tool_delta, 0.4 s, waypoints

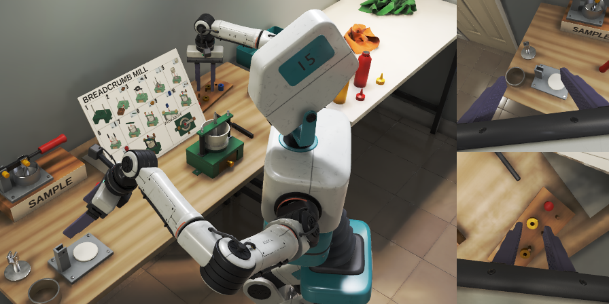R -62 1159 1782, 0 100 0, -100 0 2, 40. L -335 978 934, -63 76 14, 22 0 98, 102. Base. Camera 1231, 1 64 77, 100 -2 0

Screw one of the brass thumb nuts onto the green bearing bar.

R501498545500500500500 L500500500 B500500500
